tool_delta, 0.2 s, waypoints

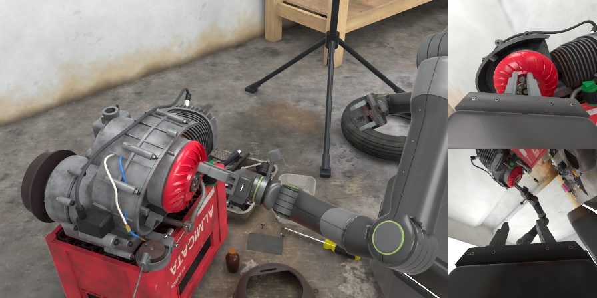R 391 802 1279, -63 -23 -74, 38 74 -56, 58. L -72 673 880, -90 -20 39, 24 52 82, 19. Camera 1117, -2 58 82, 100 4 0

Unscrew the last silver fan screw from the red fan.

R500500500 L499503500500500533489
